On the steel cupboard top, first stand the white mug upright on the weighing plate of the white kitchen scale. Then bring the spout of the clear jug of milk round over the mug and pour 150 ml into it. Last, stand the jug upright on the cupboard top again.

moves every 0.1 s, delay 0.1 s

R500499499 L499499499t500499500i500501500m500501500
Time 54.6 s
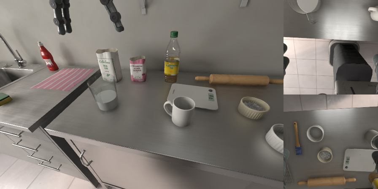C536 R582511297500600500404500527126t500425646i512574647m488574647e616496220 L468508333500600500596500474126t500575645i512426647m488426647e401493282

R498500500500499500500t500506500i500494500m500494500 L498500499501501499500t500498501i500502501m500502501
R496502501501497500500t500512500i500489500m500489500 L495501500502503498500t500491503i500507502m500507502
R492506503501494500500t500511500i500489500m500489500 L490503502504507496500t500497501i500502501m500502501e486514506
R488509506502492501500t500503501i500498501m500498501 L485506504506511493500t500492502i500506502m500506502e476520506
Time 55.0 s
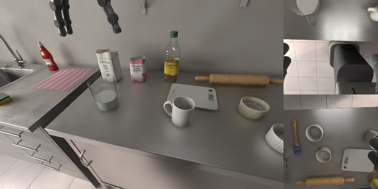C536 R581512297500600501403500524114t500434646i512565647m488565647e616496220 L467508333502600502596499470123t500570647i512430648m488430648e399494281

R483514511503488501500t500514502i500490502m500490502 L480509507507514490500t500504498i500497499m500497499e469524503
R478518514503485501500t500500499i500498499m500498499 L477510507509516489500t500499500i500502500m500502500e465531502
R476521515504483501500t500499498i500499498m500499498 L475512508509518488500t500493502i500506501m500506501e464537502
R477521516504482502500t500501500i500499500m500499500 L475512509509518488500t500503499i500498499m500498499e467539501
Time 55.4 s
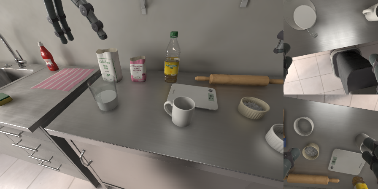C536 R573519303498600504400498505101t500441647i512558648m488558648e616498224 L459513337518598511586490450121t500569647i512431648m488431648e386504283

R476521516504481502500t500518501i500487501m500487501 L474513509510518488500t500505498e468539497
R476523516504482502500t500499500i500501500m500501500 L473515509511517488500e469540493
R476522515504482502500 L472516509511516487500e470540488
R477522515504482502500 L471519510511516487500e472538483
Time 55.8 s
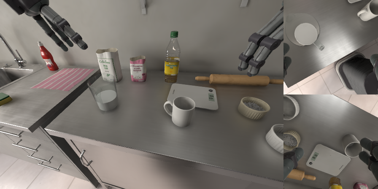C536 R563529311494599509403496477093t500445647i512555648m488555648e616501230 L448520342540590518567485427126t500572646i512429647m488429647e371522280

R477522516504482502500 L468522512512515486500
R477521516505482502500 L465526513513513485500
R477522516505481502500 L462531514514509485500
R477522515504481502500 L461534514513505486500
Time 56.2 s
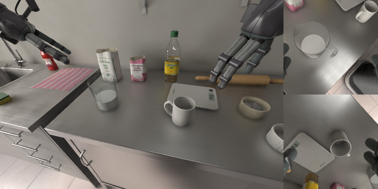C536 R552539318489599512413496451105t500438646i512560647m488560647e614504237 L434530348562575523547488413126t500573646i512429647m488429647e359539271

R478521515504482502500 L463536514512502486500
R479522516504483502500 L464538515512500486500
R480520514504484502500e491509519 L471541514511499487500
R482517512504486501500 L480543512509500489500
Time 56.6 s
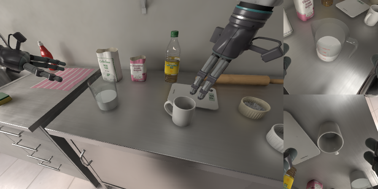C536 R542549326483598514430497429105t500438646i512560647m488560647e612509245 L418546355576555534543495410126t500573646i512429647m488429647e352556256

R486513510503488501500 L492539509508501491500e498513487
R489512508502490501500 L500534507506502494500e500510494
R492508506502493501500 L505524504504502497500
R495504503502496501500 L505514502502501498500
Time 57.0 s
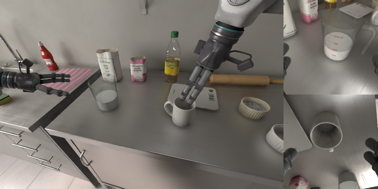C536 R536556331480597514443500418105t500438646i512560647m488560647e610512251 L415563360583542537541499409126t500573646i512429647m488429647e351563248

R498502500501498501500 L503507499501500499500
L502502498
hold
hold
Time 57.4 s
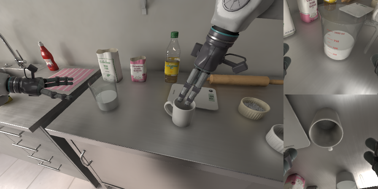C536 R535557332478597514445500416105t500438646i512560647m488560647e609513252 L416567360584541537540500409126t500573646i512429647m488429647e350564247

hold
hold
hold
R502497497 L502496498
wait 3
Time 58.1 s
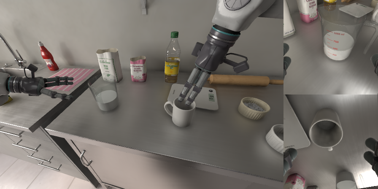C536 R535557331478597514445500417105t500438646i512560647m488560647e609513252 L416566360584541537540500409126t500573646i512429647m488429647e350564247

R501503499 L506500499
R502508500 L512503500
R504515502 L523508503
R505522503 L532512505500499500500
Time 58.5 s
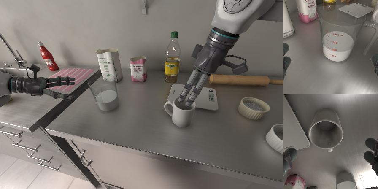C536 R535559331478597514445500416105t500438646i512560647m488560647e610514252 L419567360584541537540500408126t500573646i512429647m488429647e351563248

R503530504 L539515506
R500533504 L541517507500499500500
R497531503 L539515508
R496525503 L534513506
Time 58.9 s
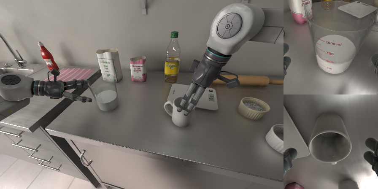C536 R536573334478597514445500416106t500438646i512560647m488560647e611520255 L436575364583541537541499409126t500573646i512429647m488429647e352559255

R496520502 L528510505
R497515500 L522508503
R498511500e495502505 L515505502
R499506500e496501504 L510502501
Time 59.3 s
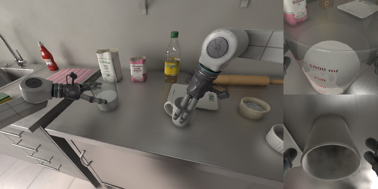C536 R534582335478597514445500417106t500438646i512560647m488560647e610522257 L447580366583541537541499409126t500573646i512429647m488429647e353556261

hold
L502498498
R501499498
hold
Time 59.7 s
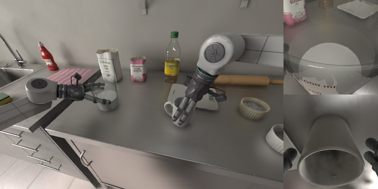C536 R534583335478597514445500417106t500438646i512560647m488560647e610522257 L449581367583541538541500409126t500573646i512429647m488429647e354556262

Rt500503500i500498500m500498500 Lt500497500i500502500m500502500
Rt500509500i500493500m500493500 Lt500491500i500507500m500507500
Rt500512500i500489500m500489500 Lt500488500i500511500m500511500
Ri500489500m500489500 Lt500490499i500510499m500510499
Rt500506500i500489500m500489500 Lt500493499i500498499m500510499
